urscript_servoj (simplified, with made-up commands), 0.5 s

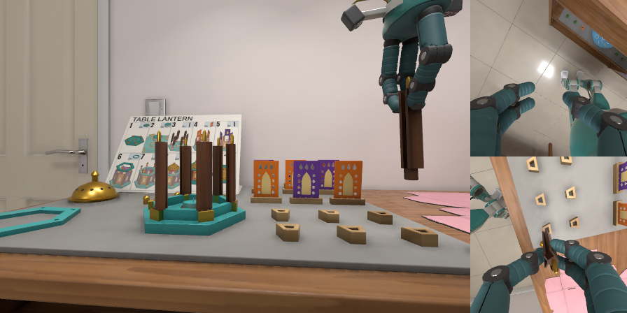R joints 124 113 -66 126 -60 107 -95, 329 -360 198, 4 -3 -100, 78 -63 5, 1, tips 0 -9 144, 12 9 146, -12 10 146. L joints 155 106 -91 122 -54 110 -37, 327 323 235, 0 0 -100, 0 -100 0, 35, tips 0 27 145, 12 -25 146, -12 -25 146. Torso joints 402. Base. Head -25 0. Camera 180 -38 122, 91 -42 0, -42 -91 0
right: servoj([2.1625, 1.9719, -1.1445, 2.2031, -1.0392, 1.8655, -1.6496])
right: rq_move(252)
right: set_thumb([0.000, -0.009, 0.144])
right: set_index([0.012, 0.009, 0.146])
right: set_middle([-0.012, 0.010, 0.146])
left: servoj([2.7051, 1.8417, -1.5958, 2.1325, -0.9355, 1.9238, -0.6409])
left: rq_move(184)
left: set_thumb([0.000, 0.027, 0.145])
left: set_index([0.012, -0.025, 0.146])
left: set_middle([-0.012, -0.025, 0.146])
set_torso([0.402])
set_base([0.000, 0.000, 0.0000])
set_head([-0.4297, -0.0002])

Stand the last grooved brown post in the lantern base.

right: servoj([2.2595, 1.7459, -1.1816, 2.0692, -1.0296, 1.9101, -0.8661])
right: rq_move(255)
right: set_thumb([0.000, 0.016, 0.129])
right: set_index([0.012, -0.012, 0.135])
right: set_middle([-0.012, -0.011, 0.135])
left: servoj([2.6993, 1.8424, -1.6000, 2.1351, -0.9388, 1.9179, -0.6433])
left: rq_move(183)
left: set_index([0.012, -0.026, 0.146])
left: set_middle([-0.012, -0.026, 0.146])
set_torso([0.404])
set_base([0.000, 0.000, -0.0001])
